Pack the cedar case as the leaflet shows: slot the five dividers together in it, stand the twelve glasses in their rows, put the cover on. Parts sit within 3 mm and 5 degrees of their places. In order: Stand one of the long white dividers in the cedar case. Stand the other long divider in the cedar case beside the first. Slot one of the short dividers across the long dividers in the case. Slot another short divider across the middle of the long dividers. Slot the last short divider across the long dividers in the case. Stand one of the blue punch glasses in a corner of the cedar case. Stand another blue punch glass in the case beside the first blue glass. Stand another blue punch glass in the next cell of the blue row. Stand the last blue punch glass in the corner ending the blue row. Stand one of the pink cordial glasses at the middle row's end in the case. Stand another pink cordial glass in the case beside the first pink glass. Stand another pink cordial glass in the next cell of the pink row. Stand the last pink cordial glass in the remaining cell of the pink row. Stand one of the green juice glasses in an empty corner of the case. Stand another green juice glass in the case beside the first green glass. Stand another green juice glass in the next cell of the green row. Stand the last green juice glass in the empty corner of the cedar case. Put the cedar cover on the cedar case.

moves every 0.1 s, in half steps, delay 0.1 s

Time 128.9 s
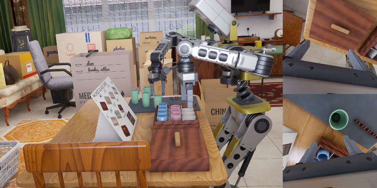C515 R516619715500600500576500565076e551545775 L540590550500600500494500600110e609555543

R457502597
R457502597
R457504597e528506526
R455504595
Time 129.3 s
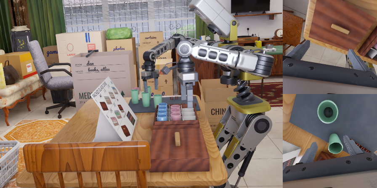C515 R506620737501600500576499565076e559548783 L540590550500600500494500600110e609555543

R455500595
R457502597
R457502597
R457502597
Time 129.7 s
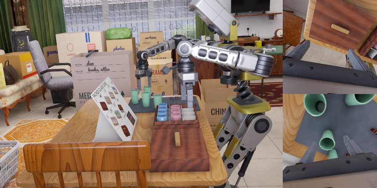C515 R496620758501600500576499565076e561551786 L540590550500600500494500600110e609555543

R455502595
R455504595
R457502591
R461502584
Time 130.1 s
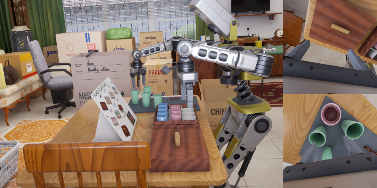C515 R487621779501600500576499565076e557554783 L540590550500600500494500600110e609555543

R470502564
R479500542
R490500518
R496500504
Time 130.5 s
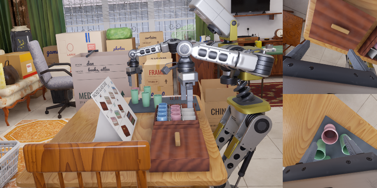C515 R482621789501600500576499565076e553556779 L540590550500600500494500600110e609555543

hold
hold
R500514500
R500526500499502501500
R500538500e494510497
